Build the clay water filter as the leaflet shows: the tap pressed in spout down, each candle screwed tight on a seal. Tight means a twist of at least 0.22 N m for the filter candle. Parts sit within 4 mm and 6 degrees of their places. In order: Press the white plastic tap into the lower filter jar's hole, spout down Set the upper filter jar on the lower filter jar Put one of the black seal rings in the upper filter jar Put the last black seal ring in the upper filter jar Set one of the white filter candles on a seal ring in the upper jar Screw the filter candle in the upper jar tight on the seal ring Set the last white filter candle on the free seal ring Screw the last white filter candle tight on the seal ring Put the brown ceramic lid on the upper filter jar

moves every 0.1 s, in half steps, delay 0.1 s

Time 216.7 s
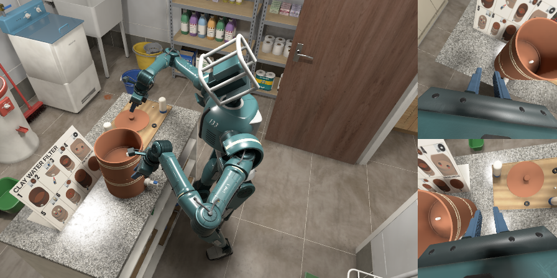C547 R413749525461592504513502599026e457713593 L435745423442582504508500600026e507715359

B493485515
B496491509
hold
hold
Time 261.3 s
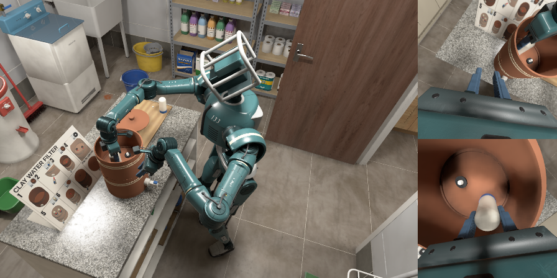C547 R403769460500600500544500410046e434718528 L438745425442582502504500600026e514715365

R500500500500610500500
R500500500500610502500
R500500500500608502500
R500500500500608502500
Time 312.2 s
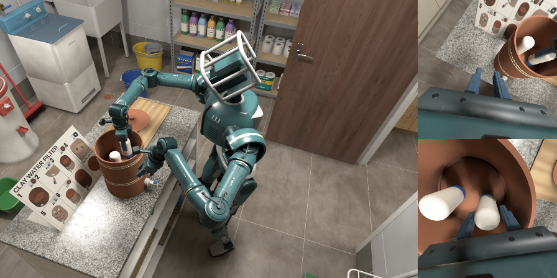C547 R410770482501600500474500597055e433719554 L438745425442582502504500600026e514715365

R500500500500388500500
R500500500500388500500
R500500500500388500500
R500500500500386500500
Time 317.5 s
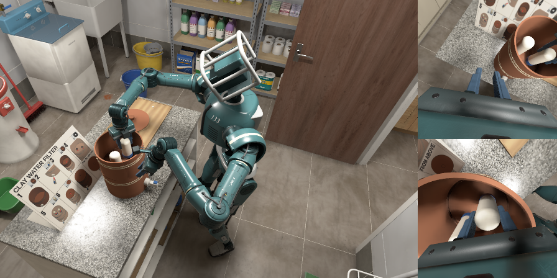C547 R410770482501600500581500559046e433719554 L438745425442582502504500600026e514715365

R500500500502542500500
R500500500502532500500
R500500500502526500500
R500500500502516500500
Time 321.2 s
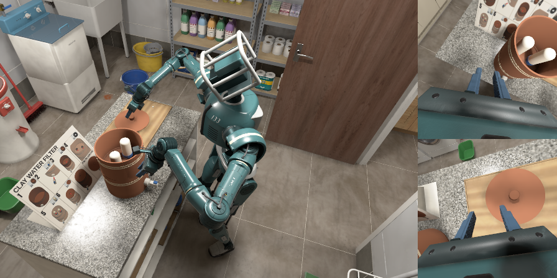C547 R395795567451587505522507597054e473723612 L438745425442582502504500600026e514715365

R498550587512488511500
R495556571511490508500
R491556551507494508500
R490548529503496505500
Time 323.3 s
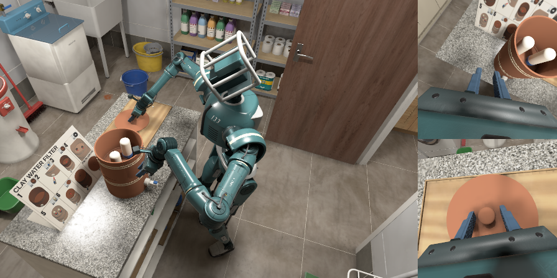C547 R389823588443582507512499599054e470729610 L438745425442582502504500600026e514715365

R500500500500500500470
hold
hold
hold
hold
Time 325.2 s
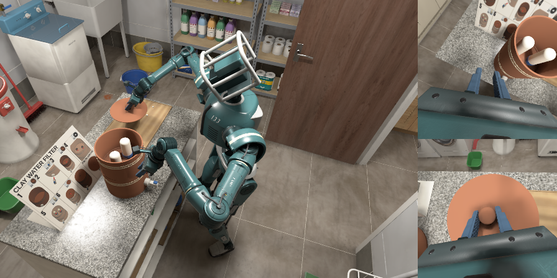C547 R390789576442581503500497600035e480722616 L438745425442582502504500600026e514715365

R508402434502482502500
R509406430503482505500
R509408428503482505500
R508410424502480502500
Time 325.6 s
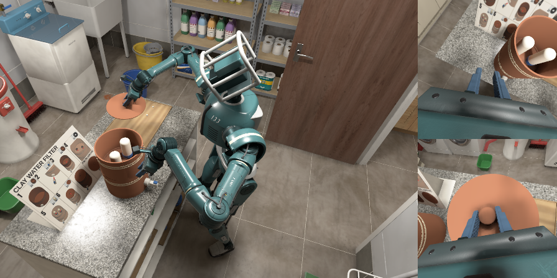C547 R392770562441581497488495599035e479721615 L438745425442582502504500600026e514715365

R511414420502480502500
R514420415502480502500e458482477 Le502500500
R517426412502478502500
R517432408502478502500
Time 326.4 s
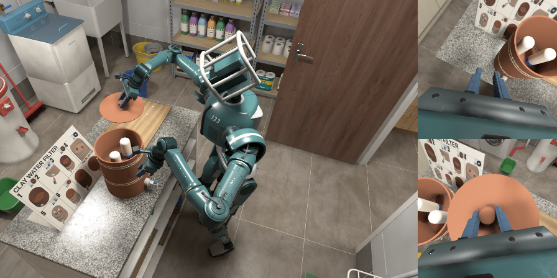C547 R399743524445581481458492590035e460714603 L438745425442582502504500600026e514715365

R528480398498480500500e450478445
R530490398498480498500e453482443
R531496400496480497500e457486442
R530502404496482497500e461490443
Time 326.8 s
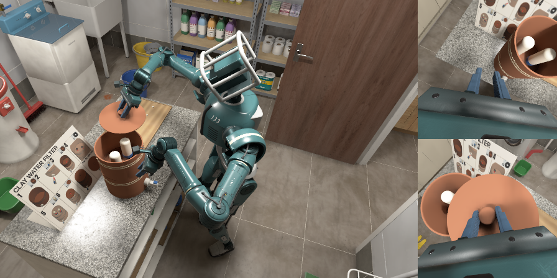C547 R405740502450582472444494583035e449710591 L438745425442582502504500600026e514715365

R530508408496482497500e464494439
R528510418496484497500e469502444
R522506433496488497500e477500454
R516502454496492497500e486498470
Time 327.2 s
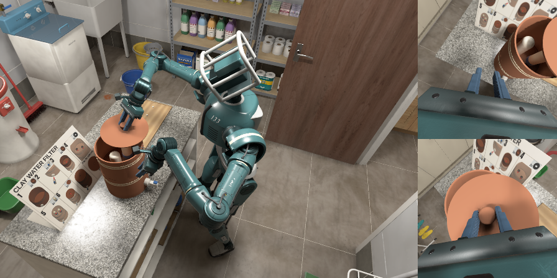C547 R411742483456582464434498575035e441709578 L438746425442582502504500600026e514715365

R510500471
R507498487498498500500
hold
hold
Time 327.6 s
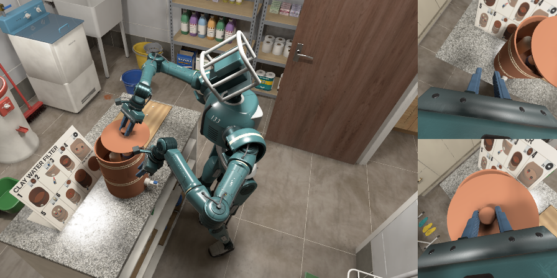C547 R412743477458583462432500573035e439709573 L438745425442582502504500600026e514715365

hold
R497498495
R488502487
R480506479
R473508474500500502500
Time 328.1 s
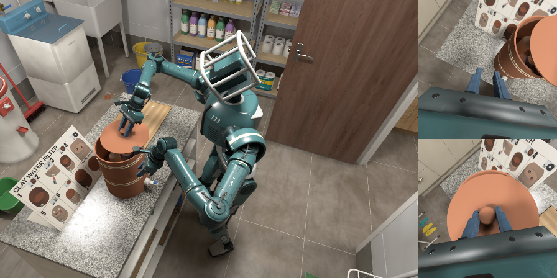C547 R411744476459583462432500573035e438709571 L438745425442582502504500600026e514715365

R473510474
R478512479
R488514487
R495514493
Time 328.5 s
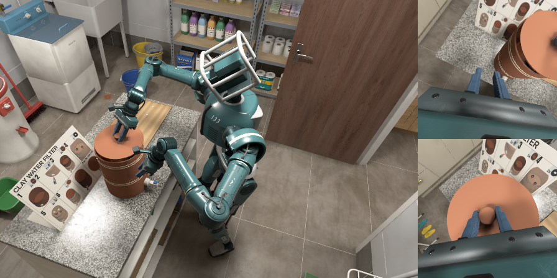C547 R405747471458582462432499573035e436711566 L438745425442582502504500600026e514715365

R500512498
R500512500
R502510502
R502504502
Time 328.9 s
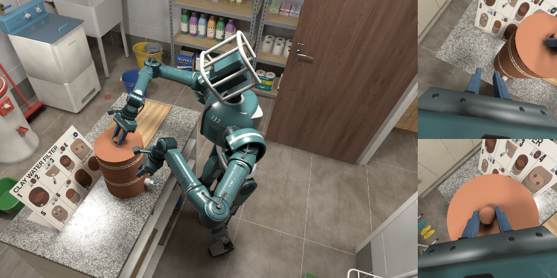C547 R405751470458582462432499573035e436713565 L438745425442582502504500600026e514715365

R502502502
hold
hold
R502496500500500500500
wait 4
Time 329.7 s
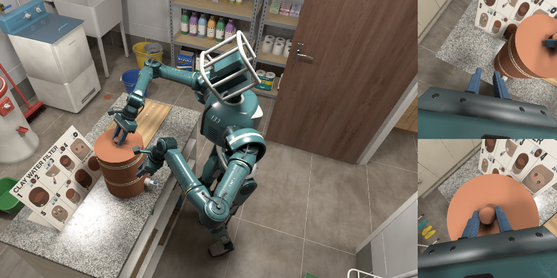C547 R405752470458582461432500574035e436714566 L438745425442582502504500600026e514715365

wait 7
R500500500500500500515
hold
hold
hold
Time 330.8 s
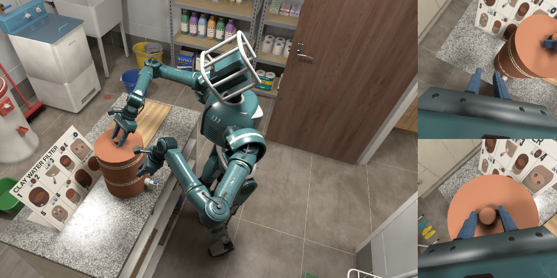C547 R405751470458582461432500574050e436714566 L438745425442582502504500600026e514715365

hold
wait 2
R505494503502500500500
R512484509502498500500
R525468519502498500500
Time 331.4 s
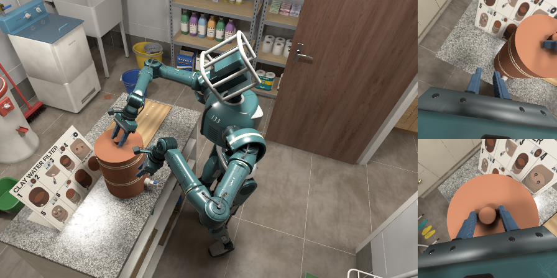C547 R405751470458582462432500574050e436713566 L438745425442582502504500600026e514715365

R534456532
R546448542
R557450551
R560454554502500500500
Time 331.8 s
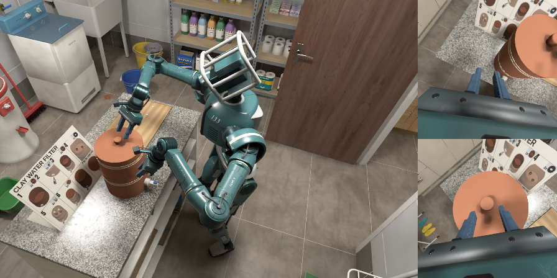C547 R412742476458582462432499573050e439710572 L438745425442582502504500600026e514715365

R557458551
R543468540
R529480527
R514490513
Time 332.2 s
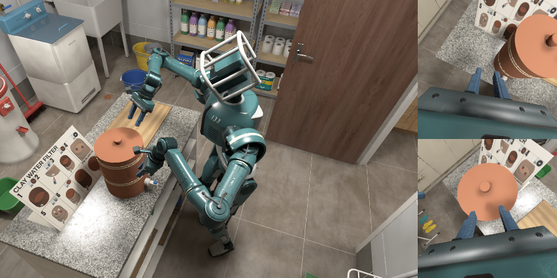C547 R424733487458582462432499573050e443706581 L438745425442582502504500600026e514715365

hold
R500500500
hold
hold
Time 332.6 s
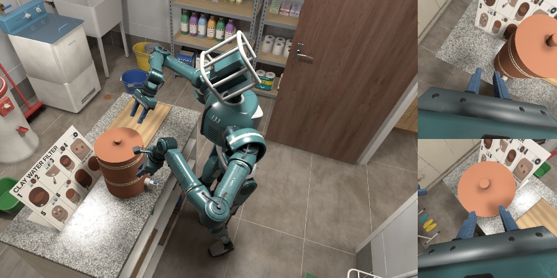C547 R425732489458583462432499573050e444706582 L438745425442582502504500600026e514715365

hold
hold
hold
hold
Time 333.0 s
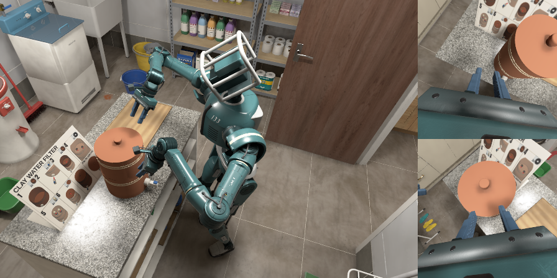C547 R425732489458583462432499573050e444706582 L438745425442582502504500600026e514715365

hold
hold
hold
hold
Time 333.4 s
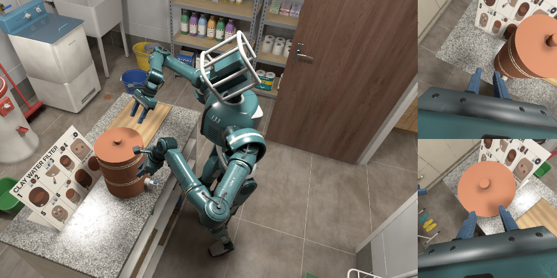C547 R425732489458583462432499573050e444706582 L438745425442582502504500600026e514715365

done
